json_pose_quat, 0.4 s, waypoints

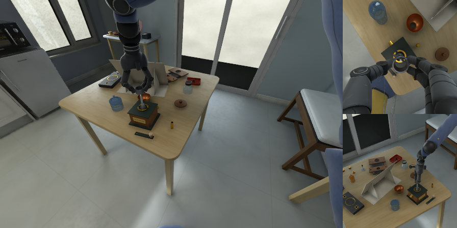R 696 142 223, 12 5 -99, 50 -87 2, 34, tips 0 -29 176, 15 27 178, -15 28 178. Base. Camera 139 -4 555, 74 -2 -68, -3 -100 0
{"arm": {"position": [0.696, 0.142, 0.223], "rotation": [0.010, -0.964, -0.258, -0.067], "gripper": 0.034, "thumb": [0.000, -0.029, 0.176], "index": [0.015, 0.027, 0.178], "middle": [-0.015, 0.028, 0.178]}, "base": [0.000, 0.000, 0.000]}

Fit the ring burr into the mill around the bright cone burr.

{"arm": {"position": [0.696, 0.143, 0.186], "rotation": [0.011, -0.962, -0.266, -0.067], "gripper": 0.019, "thumb": [0.000, -0.015, 0.172], "index": [0.015, 0.016, 0.174], "middle": [-0.015, 0.018, 0.174]}}
